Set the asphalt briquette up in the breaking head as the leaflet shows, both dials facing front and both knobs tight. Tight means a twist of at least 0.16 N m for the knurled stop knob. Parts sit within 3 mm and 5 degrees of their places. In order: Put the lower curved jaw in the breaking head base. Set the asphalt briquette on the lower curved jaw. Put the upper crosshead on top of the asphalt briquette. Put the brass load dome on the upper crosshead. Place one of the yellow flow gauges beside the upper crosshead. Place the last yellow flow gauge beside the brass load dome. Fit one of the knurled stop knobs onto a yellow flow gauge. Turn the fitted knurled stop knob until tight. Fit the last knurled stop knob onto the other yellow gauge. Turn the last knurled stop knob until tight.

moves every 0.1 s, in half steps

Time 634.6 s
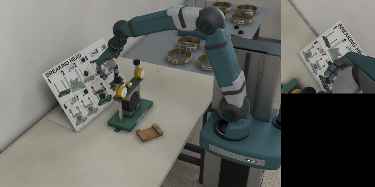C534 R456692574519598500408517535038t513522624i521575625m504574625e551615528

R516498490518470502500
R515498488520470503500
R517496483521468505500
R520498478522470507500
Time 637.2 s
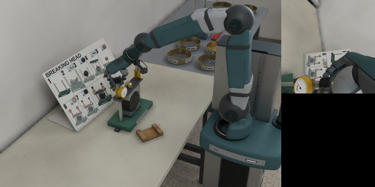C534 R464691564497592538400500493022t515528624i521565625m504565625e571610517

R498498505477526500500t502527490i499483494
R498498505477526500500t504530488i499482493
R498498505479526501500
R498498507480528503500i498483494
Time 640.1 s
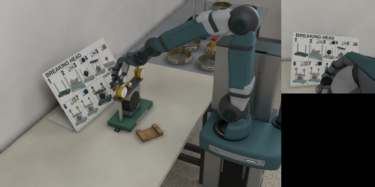C534 R464690565454585477454499589020t521530624i523563625m504567625e575610516

Rt501497500i500503500m499504500
Rt497491499i500511499m500511500
Rt493488499i499515499m501509500
Rt492487499i498511500
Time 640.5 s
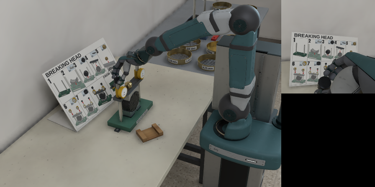C534 R465690566453585477455500589043t518519624i523576625m504576625e575610516

Rt495494501i498504501m501501501
Rt498499501m500500501
hold
Rt500502500
hold
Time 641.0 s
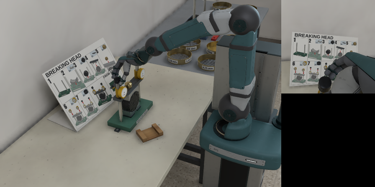C534 R465690566454585477454500589047t515516625i521577626m504577626e575610515

R500488500
R502464499
R508452497502494495500
R514456493508488487500
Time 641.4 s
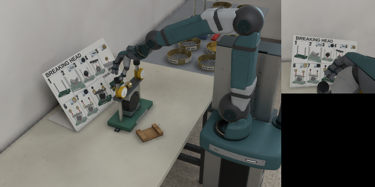C534 R466683565457587477452499588046t515516624i521577626m504577626e578610514

R518464490510482481500
R519468489514478478500
R519470487514476480500
R519472487515474482500
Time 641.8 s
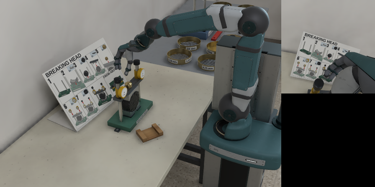C534 R471676563474594480437499578046t515516624i521577626m504577626e582610512

R519474487515474482500
R519476487516474484500
R517476488514474485500
R517476488514474486500
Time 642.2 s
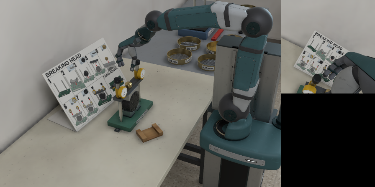C534 R476671560489599488423499564046t515516624i521577626m504577626e584611511

R517476488517472488500
R517478488517472488500
R516480490514476491500
R512486492510482492500
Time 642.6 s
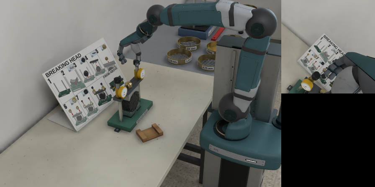C534 R480666559498600498412499548046t515516624i521577626m504577626e587611510

R506492494507488495500
R501496497
hold
hold
